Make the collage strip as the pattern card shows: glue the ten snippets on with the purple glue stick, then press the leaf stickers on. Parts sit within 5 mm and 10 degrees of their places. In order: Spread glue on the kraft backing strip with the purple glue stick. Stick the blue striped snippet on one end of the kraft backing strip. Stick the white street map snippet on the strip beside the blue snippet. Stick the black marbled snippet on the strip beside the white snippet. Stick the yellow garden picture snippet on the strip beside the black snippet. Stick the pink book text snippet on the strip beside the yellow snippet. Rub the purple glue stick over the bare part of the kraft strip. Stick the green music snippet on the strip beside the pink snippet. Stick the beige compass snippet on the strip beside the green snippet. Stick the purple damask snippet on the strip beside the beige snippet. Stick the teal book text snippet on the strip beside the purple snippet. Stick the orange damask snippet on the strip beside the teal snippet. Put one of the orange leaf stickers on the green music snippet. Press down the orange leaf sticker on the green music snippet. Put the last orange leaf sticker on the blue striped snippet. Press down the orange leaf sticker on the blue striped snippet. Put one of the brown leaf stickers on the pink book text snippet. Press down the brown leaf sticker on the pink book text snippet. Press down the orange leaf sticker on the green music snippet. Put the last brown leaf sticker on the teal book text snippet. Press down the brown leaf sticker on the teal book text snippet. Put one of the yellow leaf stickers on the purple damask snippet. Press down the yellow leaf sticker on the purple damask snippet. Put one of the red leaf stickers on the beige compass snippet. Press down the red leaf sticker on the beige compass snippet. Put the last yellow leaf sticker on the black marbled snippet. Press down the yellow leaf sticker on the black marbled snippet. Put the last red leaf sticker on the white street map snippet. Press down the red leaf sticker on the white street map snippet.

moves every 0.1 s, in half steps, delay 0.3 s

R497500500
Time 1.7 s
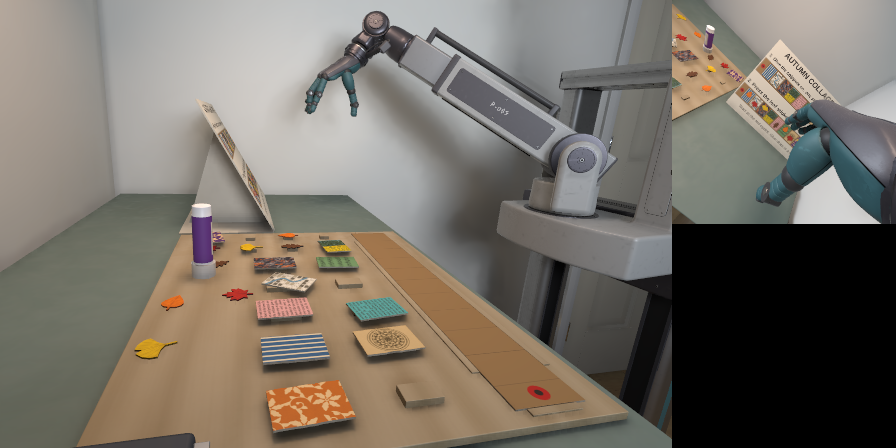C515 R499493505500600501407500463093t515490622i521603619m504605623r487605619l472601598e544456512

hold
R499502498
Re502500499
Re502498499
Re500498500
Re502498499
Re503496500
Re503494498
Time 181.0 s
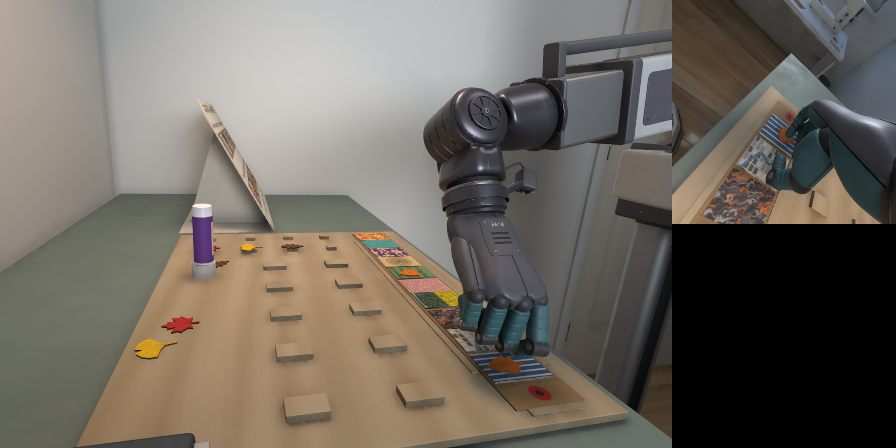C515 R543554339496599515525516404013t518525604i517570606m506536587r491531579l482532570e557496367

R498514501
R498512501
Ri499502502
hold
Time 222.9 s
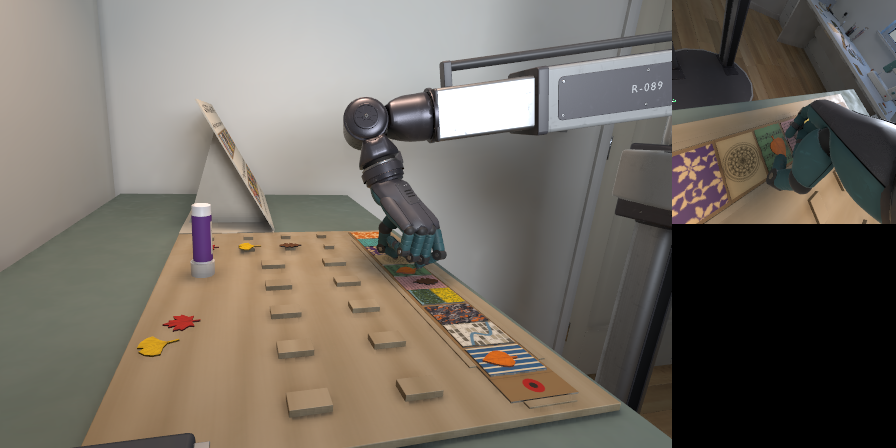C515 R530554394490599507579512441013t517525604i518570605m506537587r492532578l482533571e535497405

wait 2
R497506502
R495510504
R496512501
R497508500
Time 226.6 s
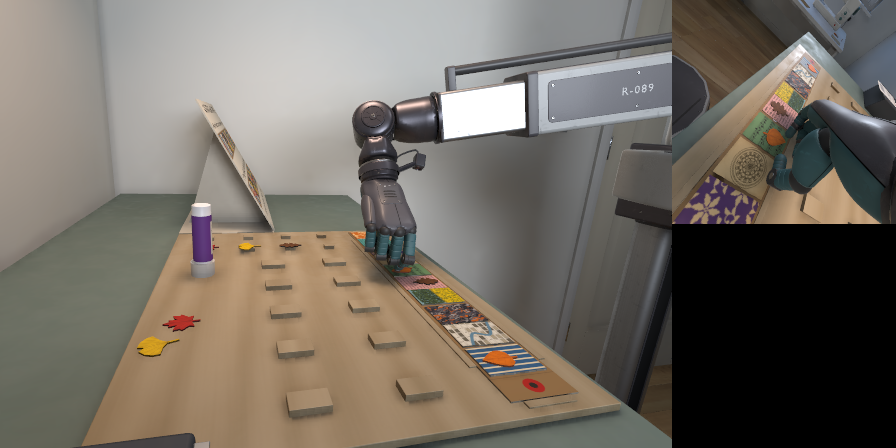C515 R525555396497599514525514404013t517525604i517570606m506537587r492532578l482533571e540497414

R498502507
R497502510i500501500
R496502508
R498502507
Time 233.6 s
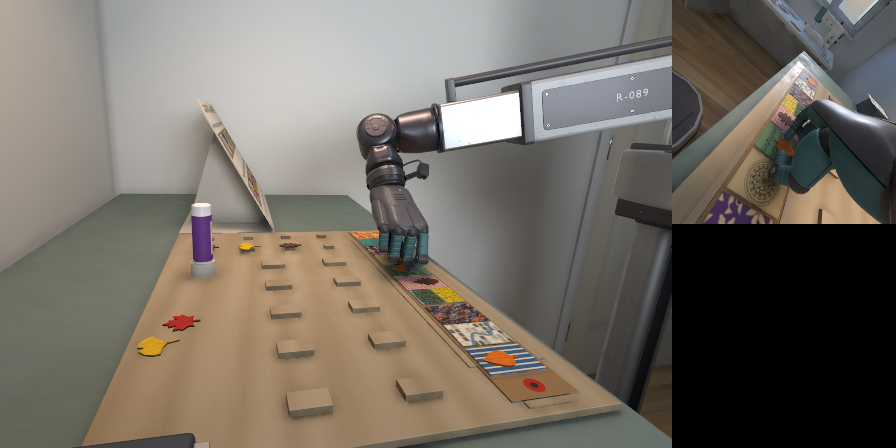C515 R531556396500600500529500404002t518531604i518564605m507533570r492529564l483531557e543501419

hold
R497502500
R497504500
R500504500
R500502500
hold
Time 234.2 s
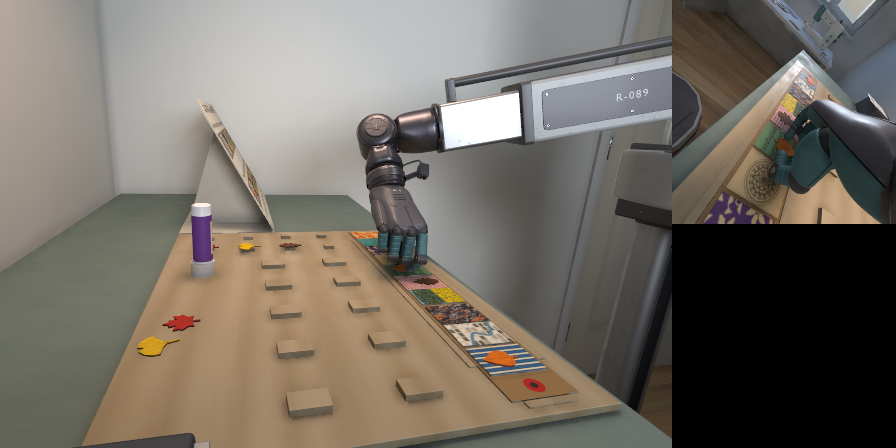C515 R530557396500600500528500404002t518531604i518564605m507533570r492529564l483531557e543501419

hold
Rt500502499i501497499
Rt499500500i500501500r500500499
Rt500499500r500500499
Rr499500500
Rt500498500i499502500r499500500
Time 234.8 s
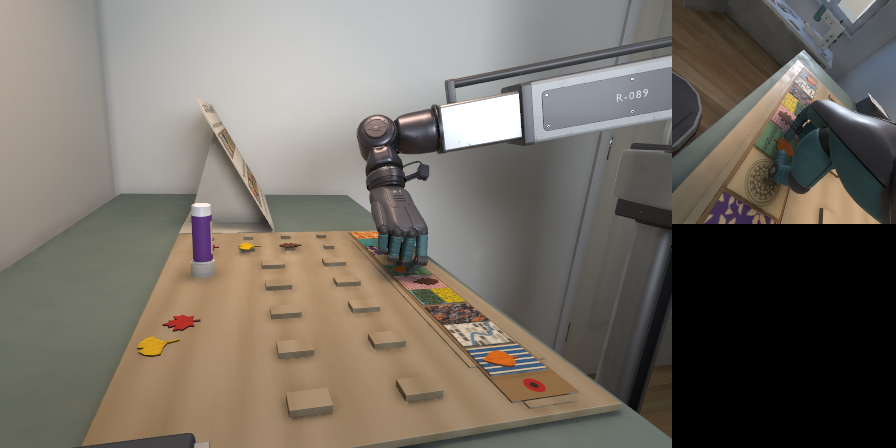C515 R530557396500600500528500404002t518531604i518564605m507533570r492529564l483531557e543502419

Rt500498500r500500499
Rt500495500i499505500m500500501r500500501l500500501
Rt500496500i499505501m500501508r500500505l499501504
Ri499505501m500502509r499501509l500500506
Rm500502509r499501508l500501509
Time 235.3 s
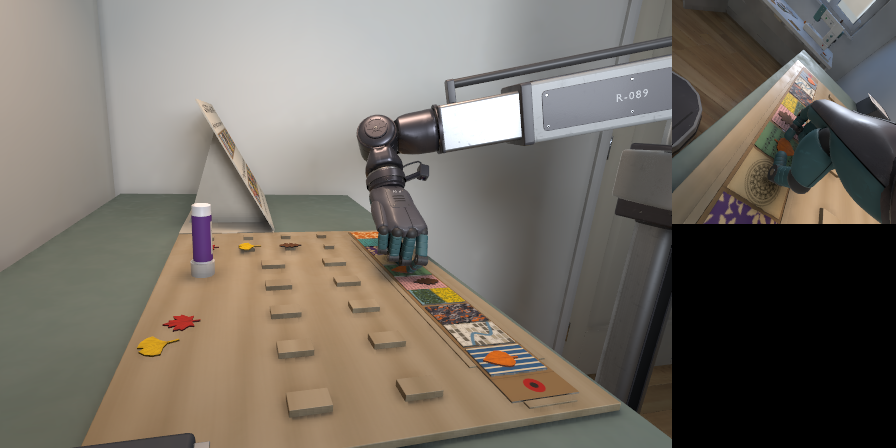C515 R530557396500600500528500404006t518528604i518566605m507533570r492529565l483531557e543502419

R497496502503500500500i500503501m500502506r499502507l500501507
R494488509510500503500m500501503r500501503
R490484517516500505500i500501500m500501503r500501503l500501502
R488488524522500506500i500498500m499501505l500500502
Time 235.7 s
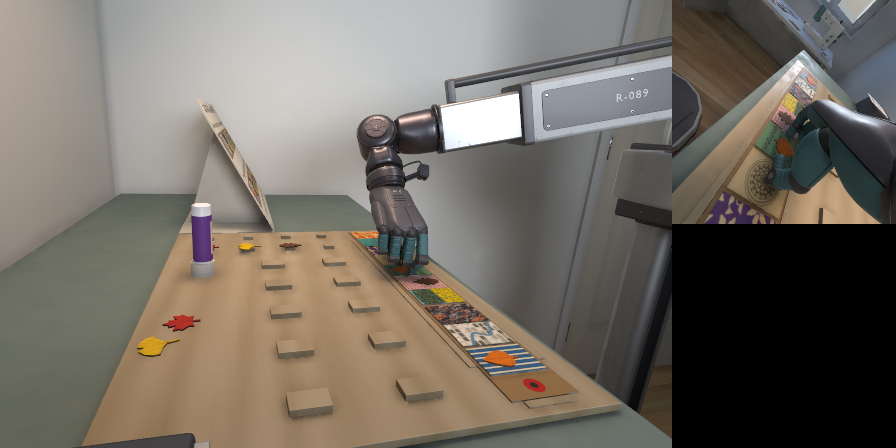C515 R530557396500600500528500404012t518525604i517570605m507534579r491530573l482532564e543501419

R490492523519500505500m499501505l500500504
Rm500501503
Rm500501502l500500502
hold
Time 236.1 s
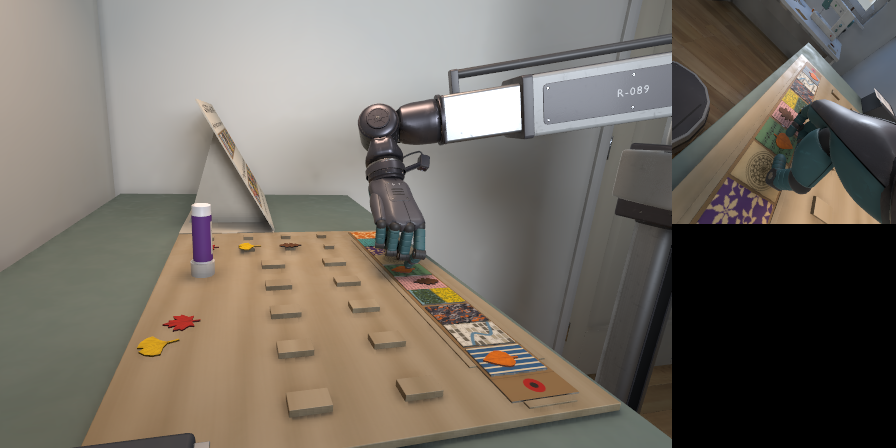C515 R529554400497599512528513405013t518525604i517571606m506535584r491531577l482532568e543496418

hold
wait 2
R500508500502498499500
R502514499
R499516498
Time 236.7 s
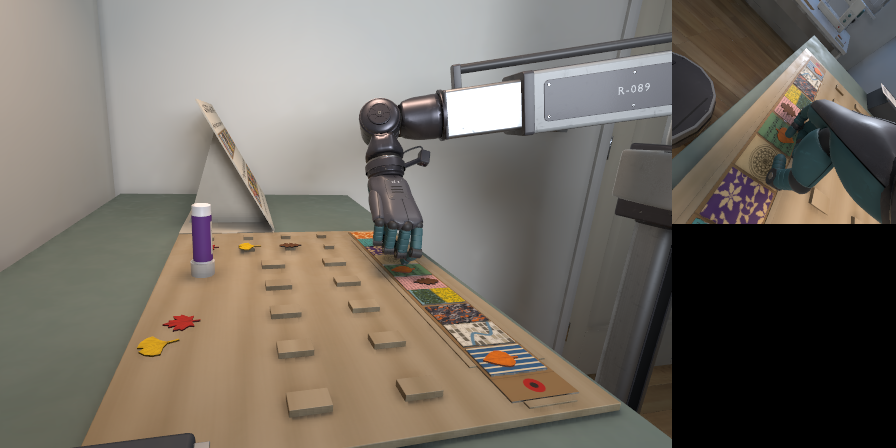C515 R528554401496599514527515405013t518525604i517570606m506536587r491531578l482532570e543496418

R499514498
R498512501i500501500
hold
Ri499502502
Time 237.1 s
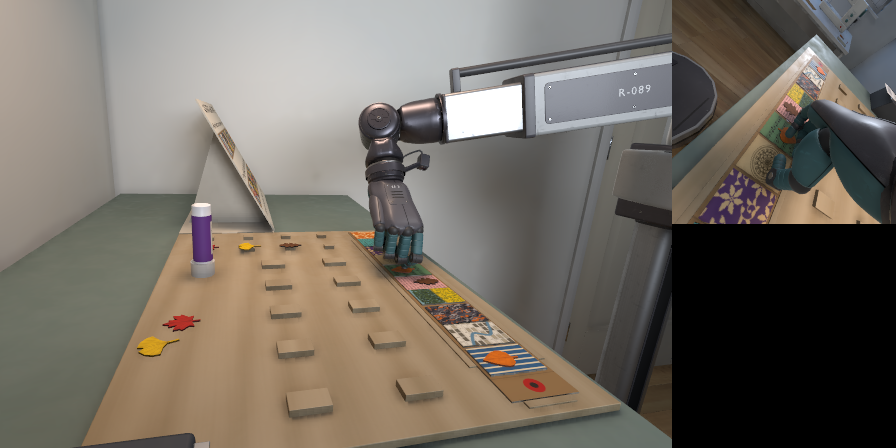C515 R529556400496599515528515405012t518525604i518569604m506536587r491531578l482532570e543498417

Ri499503503
hold
Ri499503504
hold
R497510502i499504505
R497514502
hold
R498514504i499506505
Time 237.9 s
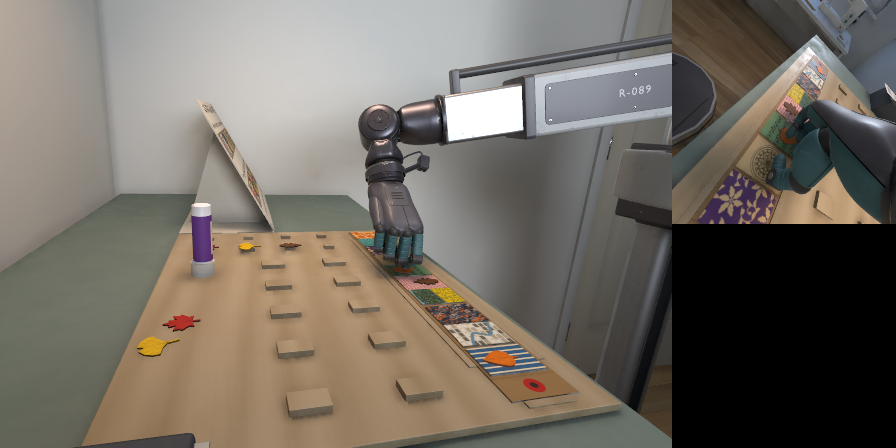C515 R529556400496599514528515405012t518525604i518568604m506537587r491531578l482532570e543498417

hold
Ri498507505
Ri498508506
hold
R498512504i498509506
R498504504i498510506
R496494505i498511506
R489484506501500502500
R479480506
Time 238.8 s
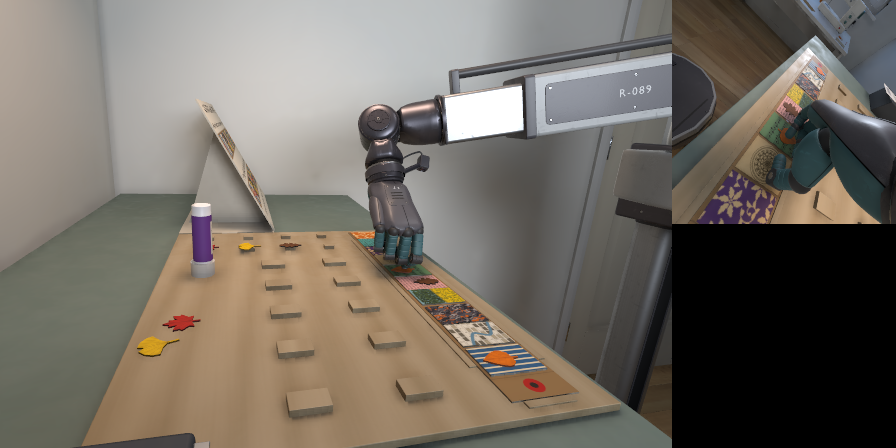C515 R529556400497599514528514405012t518525604i518568604m506537587r491531578l482532570e543498417

R458484511497502500500i500500499
R437492520494502499500i501494496
R417498530492502499500i501493496
R405500534490502497500i501495497
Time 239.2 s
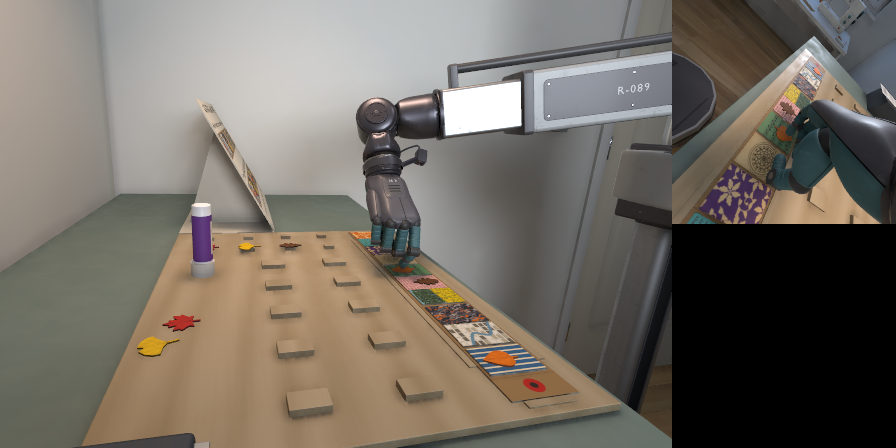C515 R526552402496599514528515405017t518525604i516578610m506537587r491531578l482532570e539495419

R400500533490504497500
R398502535490504497500
R403502534489502498500
R409502532489502498500
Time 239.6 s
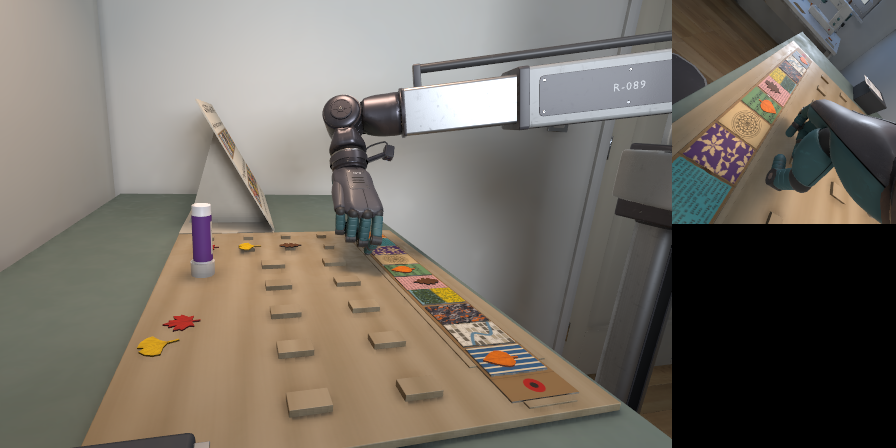C515 R509552407498600508527508404014t518525604i517572606m506537587r491531578l482532570e520496427

R421504528492502499500
R435506524494502499500
R456514515496502501500
R476522508
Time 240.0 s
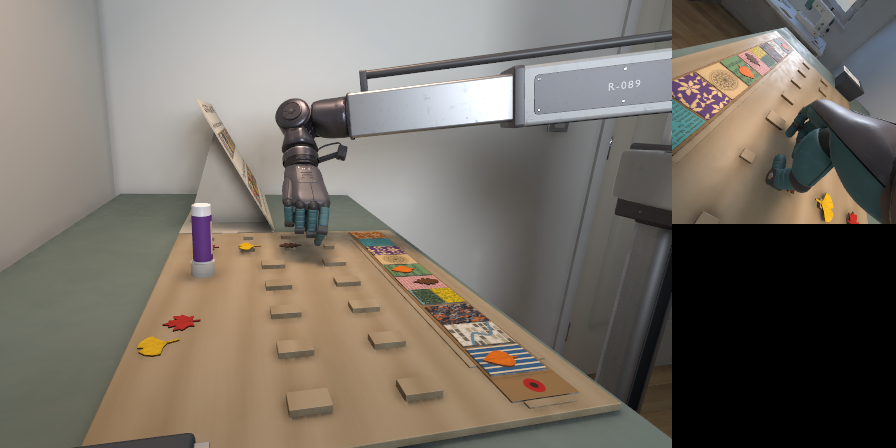C515 R489552414501600500525500403014t518525604i517571606m506537587r491531578l482532570e500499436

R490518503
hold
hold
hold
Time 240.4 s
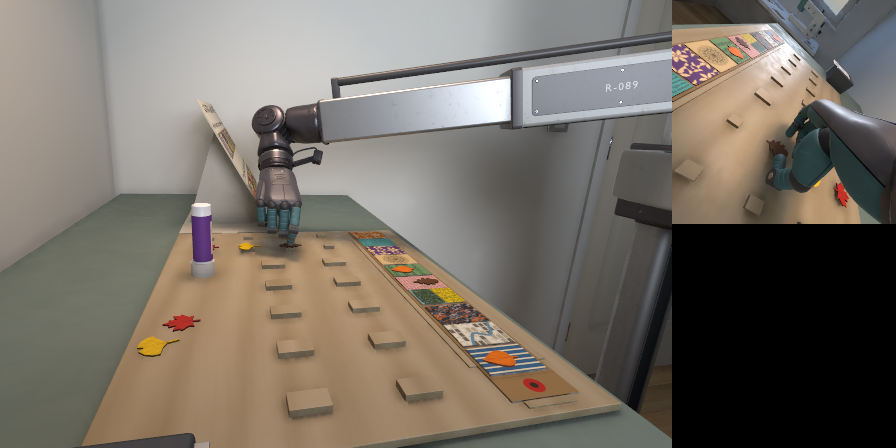C515 R481555416501600497524497403014t518525604i517571606m506537587r491531578l482532570e494502439

hold
R501504502500498500500t500501500i501496500
R502508503500494500500t500503500i501495500
Ri501495499
Rt500503500i500495499
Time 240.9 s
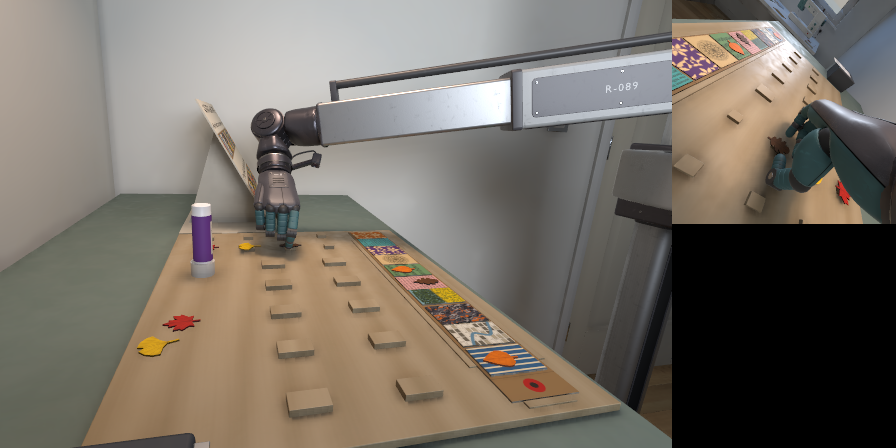C515 R481555416501600498524498403014t518525604i517571606m506537587r491531578l482532570e494503439

Rt500503500i500495499
Rt500503500i500495499
Rt500503500i501495499
Ri501495499
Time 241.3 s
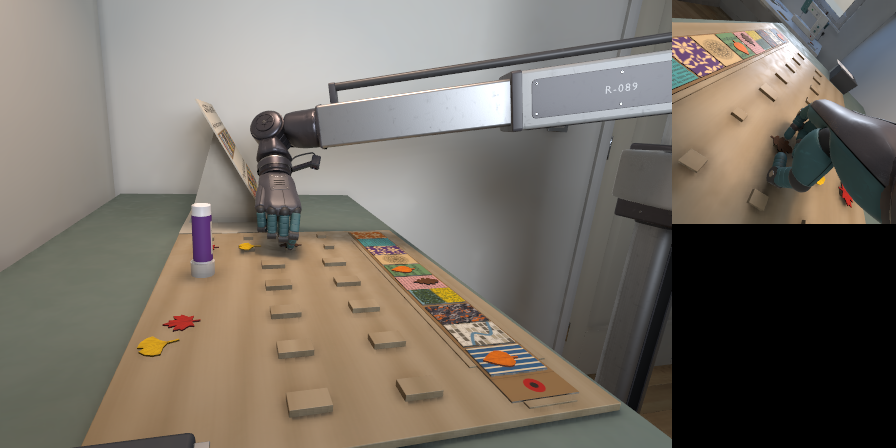C515 R481556417501600498527498404007t518528604i518565605m506537587r491531578l482532570e494503440

Rt500500499i500498499m500499499
Rt500503497i500497498m500498496r500499496l501500497
Rl502499496
Rt500505498i501496498m500498496r500499496
